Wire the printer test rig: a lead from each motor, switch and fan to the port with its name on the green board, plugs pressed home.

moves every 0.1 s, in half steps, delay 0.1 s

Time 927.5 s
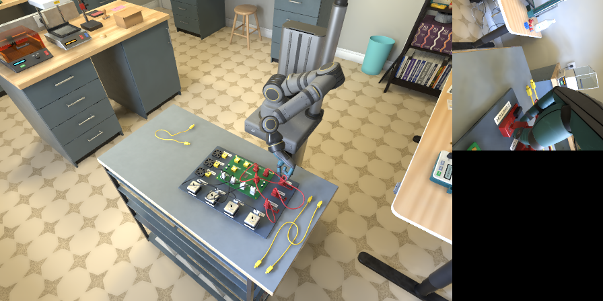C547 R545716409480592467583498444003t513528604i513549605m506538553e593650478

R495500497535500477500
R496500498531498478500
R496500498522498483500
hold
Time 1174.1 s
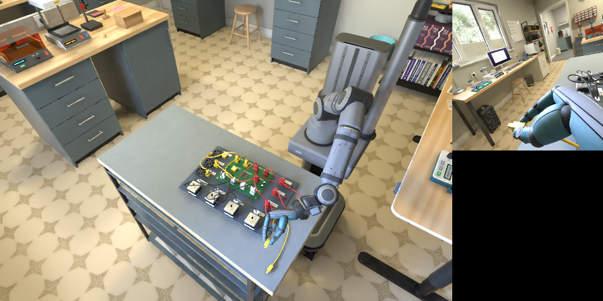C547 R522693338459544420411500546001t513529605i513548606m505538553e596639426

R515384519487456503500
R518384519488456502500
R518382519490456500500t502511496i502489496
R518386519491458502500t502513495i502487495
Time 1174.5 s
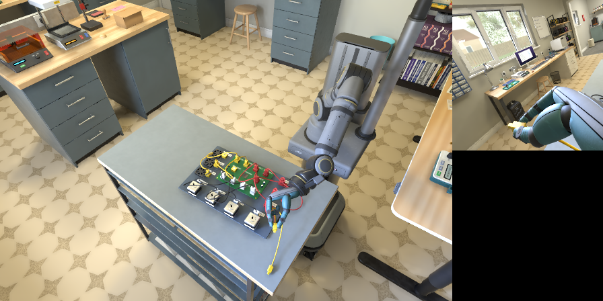C547 R526673340482537409402500520001t513529605i513548606m505538553e596628441

R515404516493464501500t502515495i503485494
R511428514496472501500t502516495i503484494
R509444508497478500500t501514496i502486495m500500499
R508450507500482500500t501513496i501488495
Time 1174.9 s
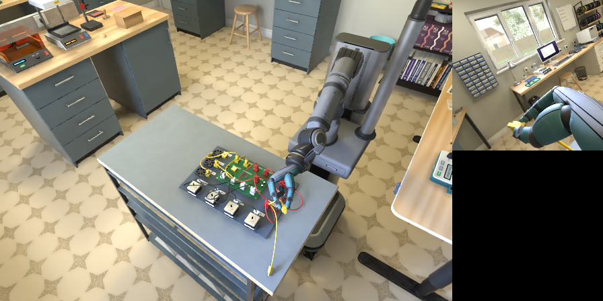C547 R529655343502532405400500497001t514529605i514548606m505538553e593622453

R508452507500482500500t501510497i501490496
R508456507500484500500
R506462508500486500500e472498533
R506466508500486500500e473498530
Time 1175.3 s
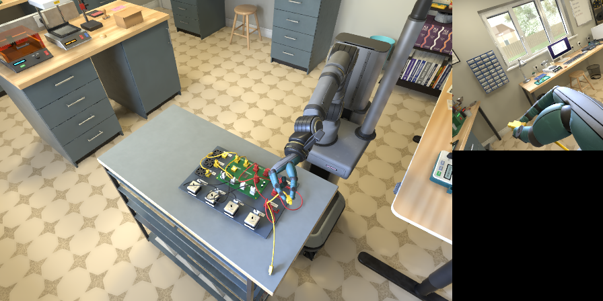C547 R531646344513533406401500486001t514529605i513549606m505538553e589621460

R506464508500486500500
R506462508497486500500
R507464505497486500500
R505464506500486500500
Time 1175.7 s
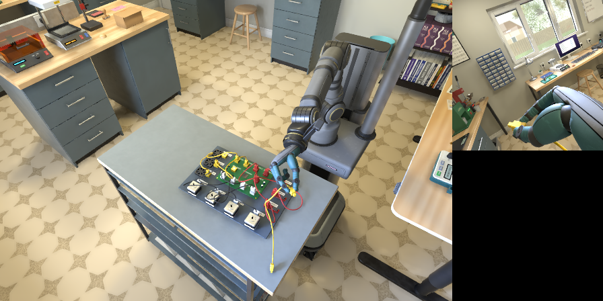C547 R533641345520533408402500479001t514529605i513549606m505538553e586621464

R512446511501480502500
R520424522503468500500
R529406539503460500500e496500527
R538406554504454502500t501512496i502487496e503498526
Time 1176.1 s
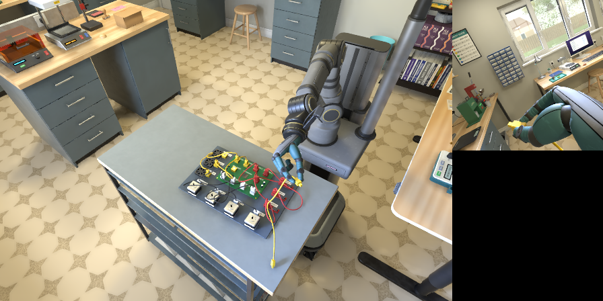C547 R535632347530533411405500468001t514529605i513549606m505538552e583621467

R547414565507454505500t501514495i502486495e510496525
R552422574508454507500t502516494i503484494
R551426579511454507500t502517494i503482493
R552430581511454507500t502519493i504480492
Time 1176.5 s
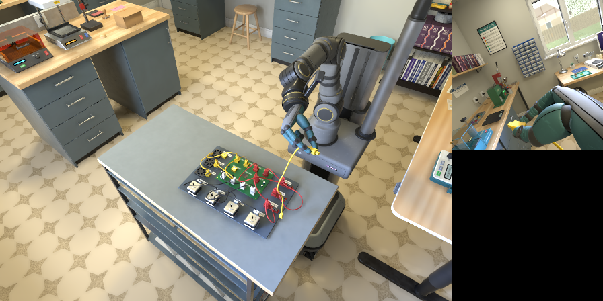C547 R544617358552537423417500444001t514530605i513549606m505538552e585620472

R551430579510454510500i503480491
R553430578512454511500
R553432575510456512500
R552434574510458512500
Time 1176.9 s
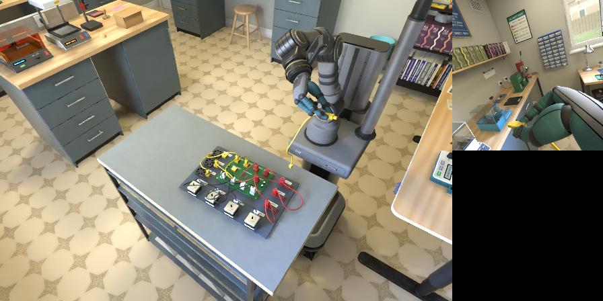C547 R555603375569546445438499421001t514530605i513548606m505538552e581621475

R543446563509464511500
R530458547508470509500
R517478527
R507490512t501518493i503482493
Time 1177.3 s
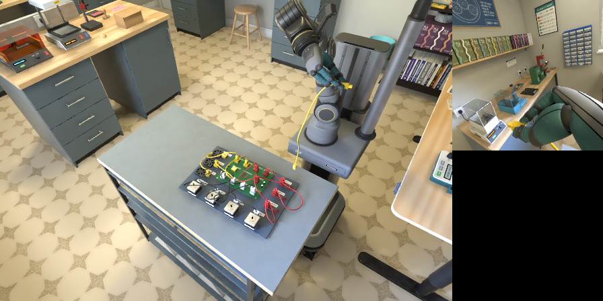C547 R562594385575553461454499411001t514530605i513548606m505538552e577622473

Rt501513495i502487495
R500500500502498499500t500509497i501490497
Rt501509497
Rt502510497
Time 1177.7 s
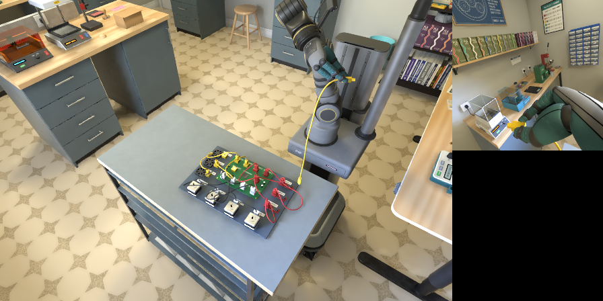C547 R564593387576554464457500410001t513529605i514548606m505538552e575623472

hold
hold
hold
hold
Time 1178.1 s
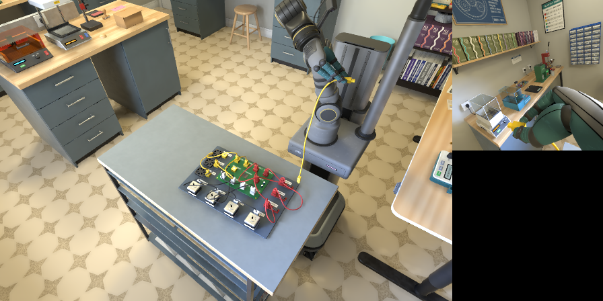C547 R564593387576554465458500409001t513529605i513549606m505538552e575623472

hold
hold
hold
hold
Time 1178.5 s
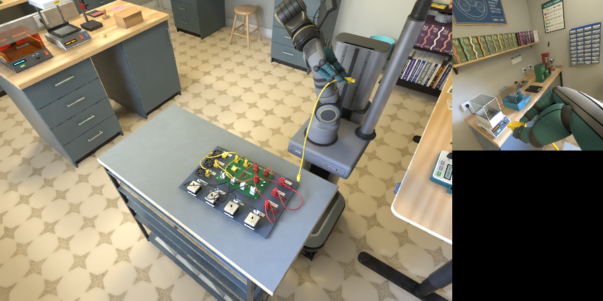C547 R563593387576554465458500409001t514529605i513549606m505538552e575623472

hold
hold
hold
hold
